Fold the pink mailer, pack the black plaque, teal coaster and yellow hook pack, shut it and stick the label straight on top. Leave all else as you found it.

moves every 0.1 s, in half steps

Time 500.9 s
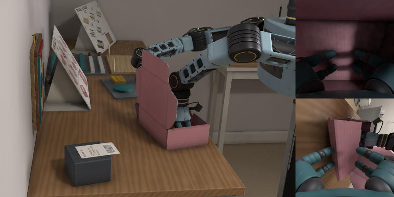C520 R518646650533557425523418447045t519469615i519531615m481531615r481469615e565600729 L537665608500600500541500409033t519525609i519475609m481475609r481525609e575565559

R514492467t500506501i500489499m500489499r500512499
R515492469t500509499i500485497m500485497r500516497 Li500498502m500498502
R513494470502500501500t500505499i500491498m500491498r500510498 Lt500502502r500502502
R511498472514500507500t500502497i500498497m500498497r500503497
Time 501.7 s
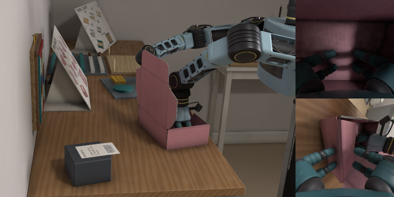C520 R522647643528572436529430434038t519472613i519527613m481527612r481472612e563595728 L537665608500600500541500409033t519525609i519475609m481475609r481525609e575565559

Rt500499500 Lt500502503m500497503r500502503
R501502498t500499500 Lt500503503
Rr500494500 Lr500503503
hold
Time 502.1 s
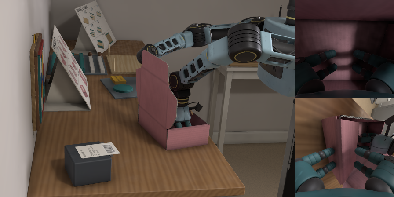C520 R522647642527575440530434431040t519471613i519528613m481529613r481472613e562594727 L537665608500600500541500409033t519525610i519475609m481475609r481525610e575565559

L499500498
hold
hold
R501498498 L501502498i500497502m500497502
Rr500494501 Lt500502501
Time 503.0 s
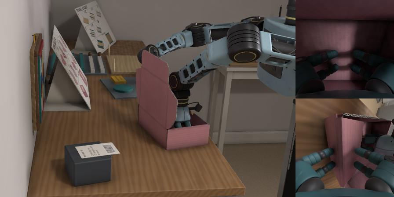C520 R522650642524581447533442426041t519471613i519528613m481529613r481470614e561593726 L537665608500600500541500409024t519521607i519481607m481481607r481518607e575565559

R502534491531500515500r500495499 Lt500494497i500508495m500508495r500492495
R502530493523500510500r500496499 Lt500506503i500491504m500491504r500509504
R501528498519500509500m500497497r500498500 Lt500509503
R500526500521500511500r500499500 Lt500510504
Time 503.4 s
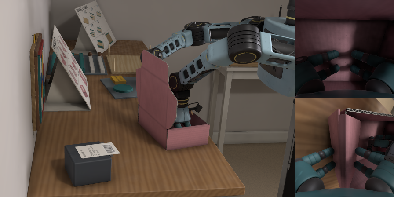C520 R522655642518589458536454419041t519471613i519529613m481528612r481471613e560592723 L537666608501600500541500409025t519521607i519480607m481480607r481520607e575565559

R501526498526500512500r500499500 Lt500509504i500493503m500493503r500507503
R501524498530500513500t500503499i500495498m500496499r500505498 Lt500509504i500493503m500493503r500507503
R501522498533500514500t500510495i500486493m500488495r500515493 Lt500509504i500493503m500493503r500507503
R500518500531500515500t500515492i500478488m500481490r500523488 Lt500509505i500493504m500493504r500507504
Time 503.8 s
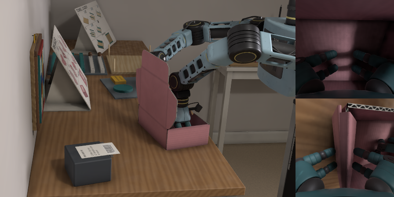C520 R522659642512595473539470413029t519477610i519522610m481521609r481477611e558590719 L537665608500600500541500409031t519524608i519477607m481477607r481523608e575565559

R498514501528500513500t500514492i500480488m500481489r500521488 L503516495i500493504m500493504r500507504
R499508498523500510500t500512492i500485489m500485490r500518486 Lt500509505i500493504m500493504
R501502496521500509500t500509495i500492496m500491496r500514490 Li500493504m500493504r500506504
R502500493519500508500t500509494m500493498r500514489 Lm500493504
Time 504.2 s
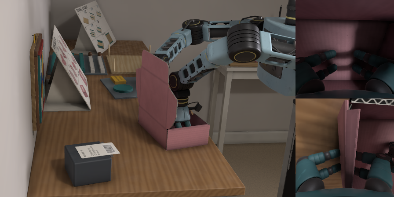C520 R521661644506599485539484410005t519486606i519508603m481508602r481486606e556588715 L537665608500600500541499409033t519525609i519475609m481475609r481525609e575565559

R501498496516500506500 Lt500509504i500493504m500493504r500506503
R499500498514500507500 Lm500493504r500506503
R499500502512500505500i500495498 Lt500508504r500506503
R497500503512500505500
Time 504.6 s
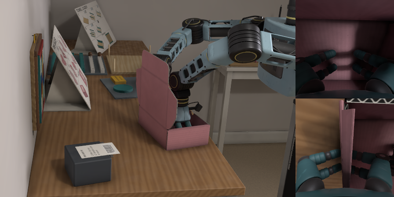C520 R521661644503600492540492409004t519487606i519508603m481507603r481488606e555587712 L537665608500600500541500409034t519525610i519475609m481475609r481525609e575565559

R497500505509500504500
R495500505507500504500
R495500505505500503500i500496499r500512489
Li500494504
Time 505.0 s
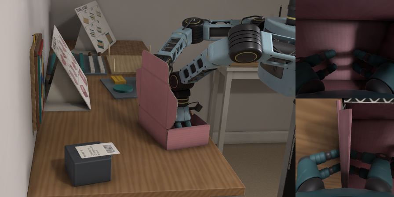C520 R521661644501600496540496409004t519488606i519508603m481508603r481488606e555586711 L537665608500600500541500409035t519525610i519475610m481475610r481525610e575565559

R497500505502500499500 Lr500506503
hold
Lt500508504
Rr500512488
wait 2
R495506505502500501500t500504496i500498501m500496500r500509491 Li500494503
R496510507t500503497i500500503m500498501r500508492
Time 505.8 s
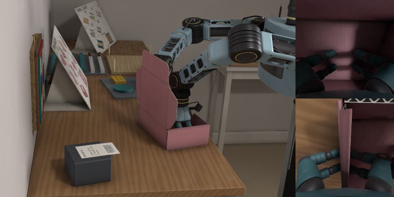C520 R521661644501600497540497409004t519488606i519509604m481508603r481488606e555586711 L537665608500600500541500409035t519526610i519474610m481474610r481526610e575565559

R496516507504500501500t500502498i500502504m500500503r500506494
R496522507504500501500t500501498i500503504m500500503r500505494
R495530505t500500499i500501502m500500503r500504496
R497534505m500499501r500501499
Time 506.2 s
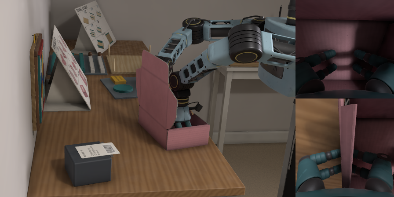C520 R520663645500600499540500409007t519489606i519512608m481511606r481491602e555587710 L537665608500600500541500409035t519526610i519474610m481474610r481526610e575565559

R499534502t500499500i500497496m500497498r500499502
R499532502t500499500r500498503
Rm500497498 Lr500505503
Ri500498498m500498499 Li500495503
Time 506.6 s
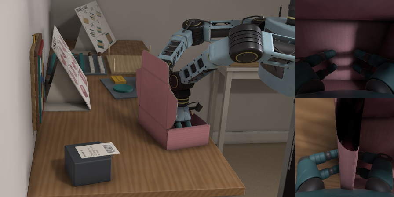C520 R520665645500600499541499409008t519487606i519512606m481511605r481489604e555588709 L537665608500600500541500409035t519526610i519474610m481474610r481526610e575565559

Ri500499499 Lm500495503
R497524505 Lt500507503r500505502
hold
Rt500503500i500495498m500495499r500503500
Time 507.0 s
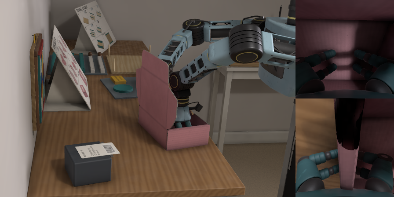C520 R520665645500600499541500409008t519487606i519512606m481511605r481489605e555588709 L537665608500600500541500409035t519526610i519474610m481474610r481526610e575565559

L503522497500502500500m500495502
Rt500502500
Ri500496498
Li500495502r500504502
hold
Lm500496502
Ri500497499m500497499 Li500496502
R499520504i500499500m500499500r500501500
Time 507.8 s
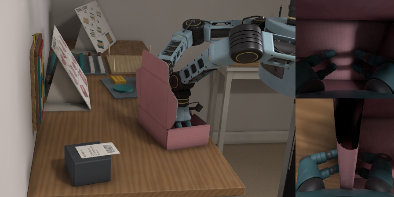C520 R520665645499600499540499409006t519489606i519511607m481511606r481489605e555588709 L537665608499600500541500409035t519526610i519474610m481474610r481526610e575565559

R499512504t500499500i500501500m500501500r500499500
R499506504t500497500i500503500m500503500r500497500
R499498504t500494500i500505500m500505500r500495500 Lt500506503
R499488502t500488502i500513501m500513502r500487503
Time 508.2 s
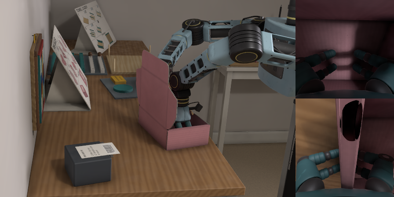C520 R520665645500600500540500409014t519485606i519515607m481515606r481486605e555587709 L537665608500600500541500409035t519526610i519474610m481474610r481526610e575565559

R499478502t500489503i500515502m500515503 L503518497
R498468501i500511502r500491503 L503502495
R500458500i500504501m500505502r500495502 L504480493m500496501
R501450498t500498501i500501501m500501501 L506448490
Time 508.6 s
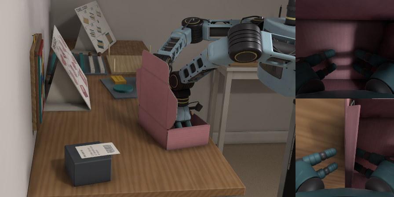C520 R519660646500600500540500409033t519476609i519525609m481525609r481476609e555586711 L537664607500600500540500409039t519528612i519473611m481473611r481527611e575564559

R504444499 L508418490t500506502m500498501r500502501
R506438498 L513402486500504500500t500501500i500501500m500501500r500499500
R506434498498500499500 L518400483500508500500t500495498i500508497m500507497r500493497
R504432499495500497500 L521402476500514500500t500490495i500513494m500513494r500487494
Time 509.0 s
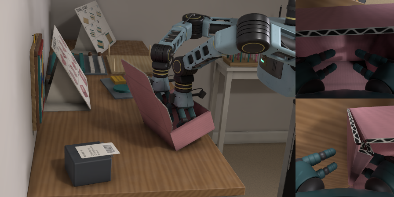C520 R520650645500600499540499409034t519475610i519526610m481526610r481475609e555581712 L538649605499600500538500408035t519526612i519475611m481476610r481525611e579556554

R502432499495500497500 L523406471500518500500t500489495i500515493m500514493r500485493
R503432503495500497500 L525416469499518498500t500502500i500496501m500496502r500504501
R503436512e506468515 L525428469499518498500t500509502m500491504
R500456516e507476517 L522454473t500513503
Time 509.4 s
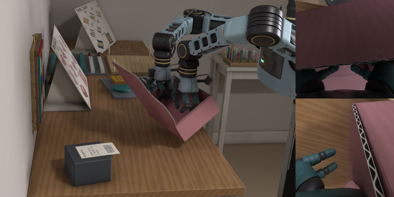C520 R521640644500600498541498409035t519475610i519526611m481528612r481475609e555577713 L541636602500600499530499405024t519517610i519477610m481477610r481523610e585550549

R497476519m500497497e504490514 L515476477502508499500t500514502
Lt500516501
Ri500498498m500495496 Lt500517500m500499500
Ri500497497m500495495 Lt500517499
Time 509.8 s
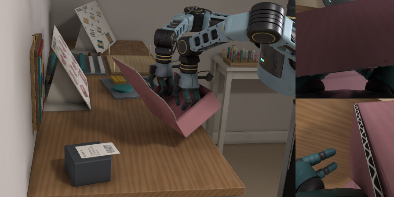C520 R522637644500600500541500409036t519475610i519527612m481529613r481475609e555574712 L541634602501600497528497404031t519522611i519474611m481474611r481526611e586548549

Lt500517499
Rm500494494 Lt500516499
Ri500496496m500493493 Lt500516499
hold
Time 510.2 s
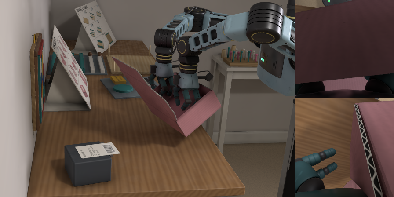C520 R522637643500600499541499409036t519475610i519528612m481528612r481475609e555574712 L541634602501600496528496404036t519526611i519474611m481474611r481526611e585548550

Ri500495495m500492492
Rm500492491 L511500480t500513498e516530450
Ri500494495m500491491 Le511562433
Ri500494494m500491490 Le508590421
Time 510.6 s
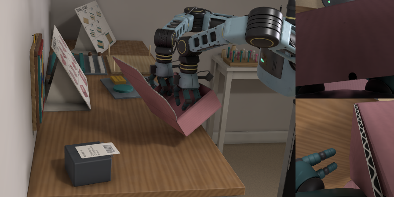C520 R522637643500600499541499409036t519475610i519527611m481528612r481475609e555574713 L542634603502600496528496404036t519526610i519474611m481474611r481526611e585551548

Le508604421
Ri500494494m500491490 Le510612427
Ri500494494m500491489 L506500478e512614437
Rm500490489 Lt500514499e516618444
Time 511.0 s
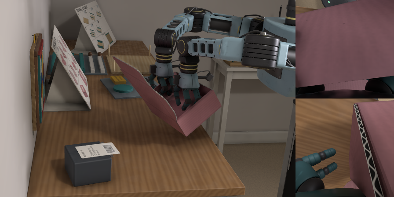C520 R522637643500600499541499409035t519475610i519526610m481527611r481475609e555575713 L542634603502600496527496404036t519526610i519474611m481474611r481526611e583566542

R488508526494504500500i500494494m500490489 L506502478508500506500e519598454
R487510528493504504500m500490489 L505504480507500511500e522568459
R483514531490504511500i500494494m500490489e510504539 L502508483505502517500e523538469
R502498501500500500500m500490488r500499501e499502498 L502498501500500500500e499498502
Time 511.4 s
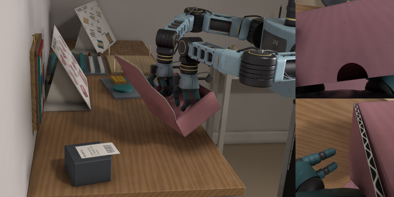C520 R522637643496600497541499409035t519475610i519526610m481527611r481475609e556575714 L541635602498600494527495404036t519526611i519474611m481474611r481526611e582577540

R504496501501500498500 L504496501501500498500e499496502
Ri500494494
Ri500497497
Ri500499500m500496496
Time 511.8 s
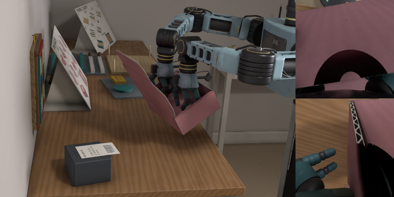C520 R523637643498600499542500409030t519475610i519521605m481521604r481474610e555575713 L541634603501600493527493404036t519527611i519474611m481474611r481526611e581576542

Ri500500501m500497497
Ri500501502m500498499
R497504505i500501502m500499500 L501502498
R491508506i500501503m500499501 L498506499
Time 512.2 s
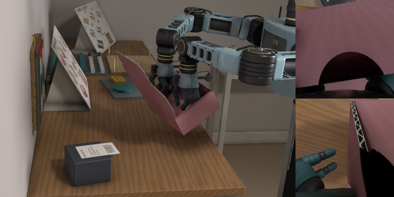C520 R522637643498600499542500409032t519475610i519523607m481522606r481474610e555575713 L541634603501600494527494404036t519527611i519474611m481474611r481526611e582576541

R486518508i500501503m500499501 L490514501502502501500
R478530512498504499500i500501503m500499501 L478528504
R471544516498506499500i500501502m500499500 L467542507500504500500
R464554520498508501500i500501501 L459550509501506502500
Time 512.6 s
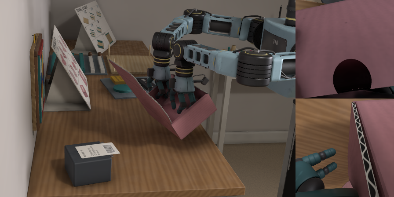C520 R519641644499600498540499408034t519475610i519525610m481525609r481474610e555577713 L537639604501600494526494404036t519527611i519474611m481474611r481526611e580578543

R462556520499508502500m500498500 L457554509501508502500t500513499
R466554519499508504500 L461550510499506504500
R474546517498506507500 L471544508498504509500
R485538514495504512500 L483536507497502513500
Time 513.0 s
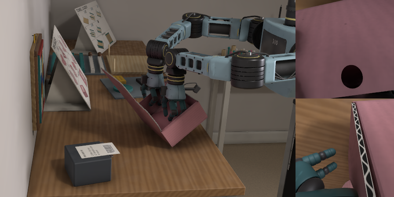C520 R514649647497600497537499407035t519475610i519526610m481526610r481474610e555580712 L531646605499600493523494403036t519527611i519474611m481474611r481526611e577582548

R495530512492504519500 L495528505495502520500t500513499
R503526512490502525500 L506524507492502525500
R509526510487502530500 L515524510490502532500e504520493
R511528510486502533500e517508549 L520526511488502534500e518596489
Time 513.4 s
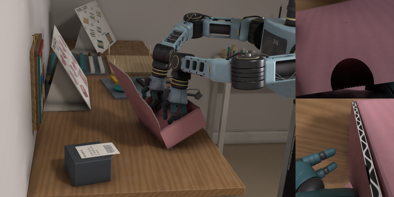C520 R514653648483598492536499407035t519475610i519526610m481525609r481474610e556582717 L531650606486598488523492403037t519527611i519474611m481474611r481526611e577583548

R513528509484502535500 L519526508487500537500e528636490
R514526507485502537500 L518524504487498539500e537652500
R516524504485500537500m500498500 L516524500486496541500t500512499e541634508
R514524505486500535500 L517524502487496539500e540610512
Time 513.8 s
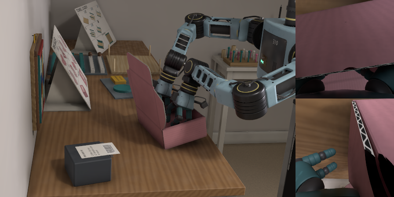C520 R515657648464592485536499407035t519475610i519526610m481525609r481474610e559583725 L533654607467593481524489404037t519527611i519474611m481474611r481526611e582603548

R512524505486500533500i500500499 L515524502487496537500e539590514
R509520504488500526500 L511520503489498530500e532568512
R507518502491500519500i500499499m500498500 L509518502492498523500e525550510
R504514501495500512500 L506514500e516532506
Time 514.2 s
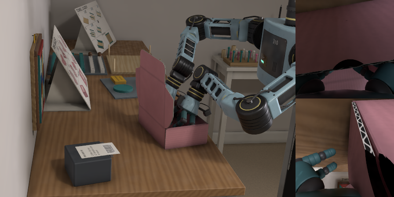C520 R516659649452585480536498407034t519475610i519525610m481525609r481474610e562586729 L534657608454586476527487405037t519527611i519474611m481474611r481526611e587615550

L506510500498500509500
R502508501499500502500m500499500 Lt500511498
hold
hold
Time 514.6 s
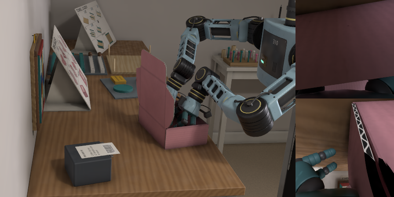C520 R516660649450584479536498407034t519475610i519525609m481525610r481474610e562587729 L534658608452584475527487405036t519526610i519474611m481474611r481526611e588617550

hold
R504502499 L500502506
R505502495e502514501 L497502511
R506500490e502520499 L496502516t500512500
R507498488 L496500518t500504501
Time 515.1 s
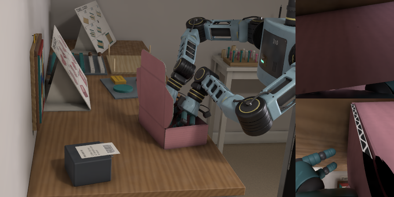C520 R517660648451584479536498407034t519475610i519525609m481525610r481474610e562588729 L534658609452584475528487405036t519526610i519474611m481474611r481526611e587617552

R507496486 L497496513t500501501
R507492486 L500490506
R506482490i500500501m500501500 L502480501
R505470495 L504468499t500499500
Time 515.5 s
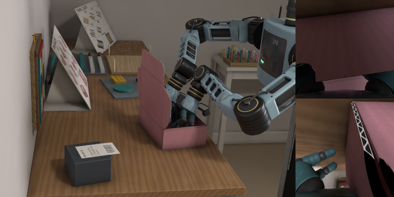C520 R517659646450584479536498407035t519475610i519526610m481525610r481474610e562590728 L533656611452584475527488405037t519527611i519474611m481474611r481526611e586617553

R506456498 L506456500
R507442502 L506446500
R509428504503500495500i500500499 L511434501503500495500
R509418504503500489500r500501499 L510426499508502490500
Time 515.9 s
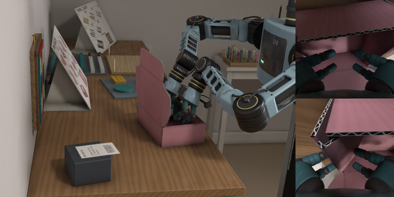C520 R518650647451585479536498407035t519474610i519526610m481525610r481474610e562586730 L534648611453585476527488405036t519526611i519474611m481474611r481526611e585615553

R509416504508500481500e496454499 L512422499512504482500
R511422503510500475500e493452489 L514428496515504477500e491484498
R511436503513500470500 L514440492518502473500e493482496
R514452505514498465500 L517458487518502468500e497486490
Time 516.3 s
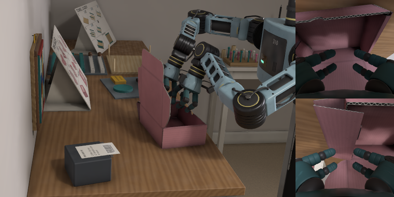C520 R520639647462591484536498407034t519474610i519525609m481525610r481475609e562580729 L536637611463592484524493403036t519526611i519474611m481474611r481526611e584612552

R514466507516498460500 L521470478519502464500e501482479
R514472507518498458500 L523478471519502462500e502476470
R514478507517498456500 L526482464518500460500e504470462
R512480507516498459500 L525484462518500460500e508468459
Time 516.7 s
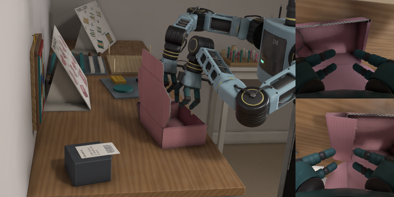C520 R522635649484598492536499407034t519474610i519525609m481525610r481475609e560576725 L540634606483598494523498403036t519526611i519474611m481474611r481526611e584608548

R512484507515500463500 L524486465517498464500e508466461
R510488508513500470500 L519488470515498469500e507468465
R509492504509500479500 L513492480e504476476
L508496490505500488500
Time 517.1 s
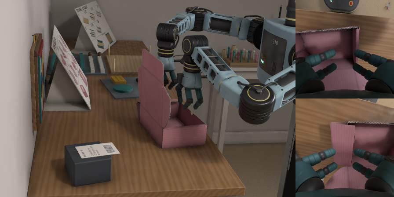C520 R523633650500600499536499407034t519474610i519525609m481525610r481475609e558575720 L543632602498600501523502403036t519526611i519474611m481474611r481526611e585604542

L505498497
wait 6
L502500499
hold
hold
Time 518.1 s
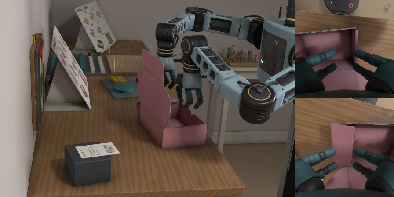C520 R524633650501600499536499407034t519474610i519525609m481525610r481475609e557575719 L543632602499600502523502403036t519526611i519474611m481474611r481526611e585603542

R498502507484502494500t500497503i500503503m500503503r500496503 L484522517498496501500t500498498i500503498m500503498r500497498e489490511
R493504512466502488500 L467544533498492499500e479490528
R486508518448504483500i500503503m500503503r500497503 L454568545496490499500t500498498
R483510523437506480500 L455582549496488499500t500498499i500503499m500503499r500497499
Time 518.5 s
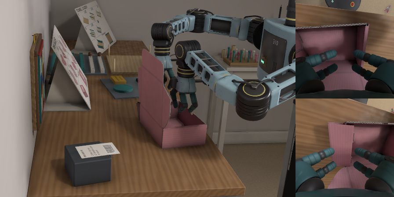C520 R522634651507598482534480408040t519471613i519528612m481528612r481472612e559578724 L538639606500600501527501404031t519524609i519477609m481476609r481524609e583602545

R482514525432506477500r500499501 L467592538498490501500t500495497i500507496m500507496r500492496
R484516527429504475500 L482596525501490502500t500499500i500501500m500501500r500499500
R485526531427504476500 L493596514501492502500i500499501m500499501r500501501
R486538533427502476500 L500592506m500497502e512542515
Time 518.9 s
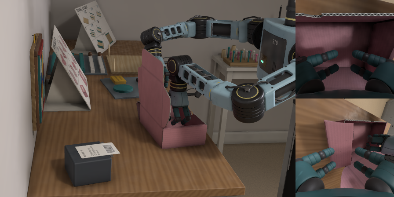C520 R520637654519582447527443422041t519471613i519529613m481529613r481471613e565587735 L535654611501600500532500405027t519522609i519479609m481478609r481521608e582606551

R488548532432502479500 L501580504e514540513
R491554527439502481500 L502568501501498502500
R497550513453502486500 L502552499i500499500
R503542495468502490500 L504538499
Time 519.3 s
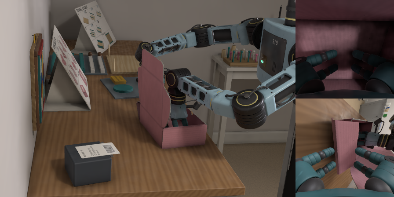C520 R519644658527559424519419444041t519471613i519529613m481529613r481471613e570597737 L535665611501600500533500406029t519523609i519477609m481477609r481523609e584612552

R509532479480502495500 L502522499
R513522470489500497500 L503514497
R514512465
R511502464 Lt500501501m500499501
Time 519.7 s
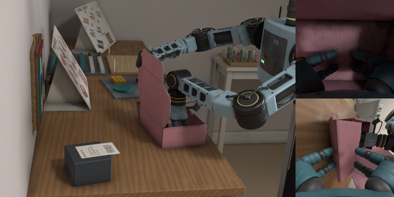C520 R520647654528553420518415450041t519471613i519529613m481529613r481471613e570601735 L535665611500600500533500406029t519522608i519477608m481477608r481523608e584612552

R512492466502500499500 Lr500501501
R512488466504500501500
R512486468507500502500 Li500499502
R511488470509500504500 Lt500501502
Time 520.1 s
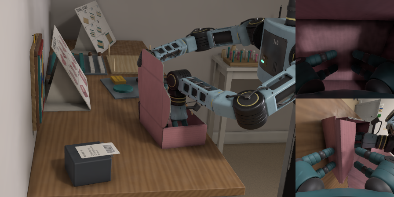C520 R522646649527555421518417448041t519471613i519529613m481529613r481471613e569601735 L535665611500600500533500406029t519523608i519477608m481477608r481523608e584613552

R511492472520500507500 Lm500499502r500501502
R510498475534500512500 Lm500498502
R507508480543500515500 Lt500502502
R504518482550502518500 Lm500498502
